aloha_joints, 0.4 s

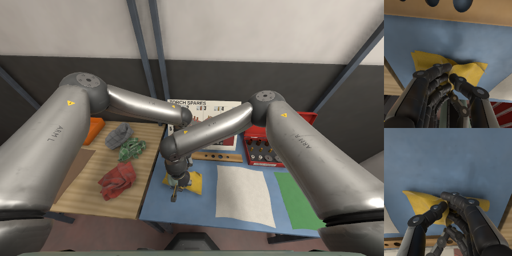R joints 92 -1 -110 108 -72 -9 112, 375 54 49, 7 0 -100, 7 100 0, 0, tips 0 -10 145, 23 -5 144, 0 8 148, -23 0 145. L joints 101 8 -125 91 -60 27 -103, 453 50 57, -29 3 -96, -7 -100 0, 0, tips 0 11 145, 23 -2 145, 0 -7 148, -23 2 145. Torso joints 793. Base. Head 0 45. Camera 137 1 671, 70 0 -71, 0 -100 0
[1.764, 0.141, -2.188, 1.586, -1.050, 0.468, -1.798, 0.00, 0.000, 0.011, 0.145, 0.023, -0.002, 0.145, 0.000, -0.007, 0.148, -0.023, 0.002, 0.145, 1.605, -0.019, -1.927, 1.885, -1.248, -0.149, 1.961, 0.00, 0.000, -0.010, 0.145, 0.023, -0.005, 0.144, 0.000, 0.008, 0.148, -0.023, 0.000, 0.145, 0.793, 0.000, 0.000, 0.000, 0.000, 0.785]

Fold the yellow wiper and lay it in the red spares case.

[1.829, 0.172, -2.150, 1.665, -1.072, 0.454, -1.756, 0.00, 0.000, 0.008, 0.144, 0.023, -0.001, 0.146, 0.000, -0.002, 0.146, -0.023, 0.003, 0.145, 1.722, -0.042, -1.927, 1.955, -1.235, -0.098, 2.047, 0.00, 0.000, -0.003, 0.142, 0.023, -0.004, 0.145, 0.000, 0.001, 0.145, -0.023, -0.002, 0.144, 0.793, 0.000, 0.000, 0.000, 0.000, 0.785]
